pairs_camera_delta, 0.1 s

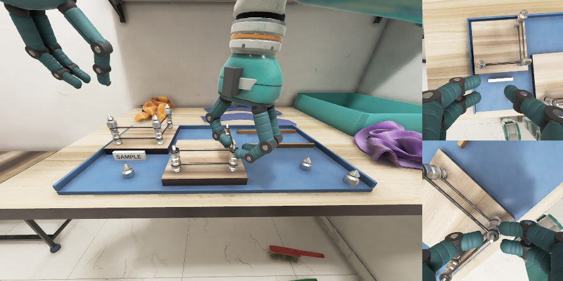R 42 18 251, -7 85 52, 73 40 -56, 17, tips 0 -19 130, 12 15 130, -12 16 130. L -211 -112 246, 3 70 71, 99 5 -10, 29, tips 0 23 145, 12 -23 147, -12 -22 146. Base. Head -1 28. Camera 202, 0 -89 -46

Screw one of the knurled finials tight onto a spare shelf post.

R: position x=+0 y=-1 z=-1 rotation rx=+0.0 ry=+0.0 rz=+0.0 grip=+12 thumb thumb_x=+0 thumb_y=-5 thumb_z=+0 index index_x=+0 index_y=+8 index_z=+1 middle middle_x=+0 middle_y=+7 middle_z=+0 | L: position x=+35 y=+35 z=-23 rotation rx=-8.0 ry=+0.4 rz=+1.3 thumb thumb_x=+0 thumb_y=+0 thumb_z=+0 index index_x=+0 index_y=+0 index_z=+0 middle middle_x=+0 middle_y=+0 middle_z=+1 | base forward=+0 left=+0 turn_left=+0.0 | head pan=+0.0 tilt=-0.1
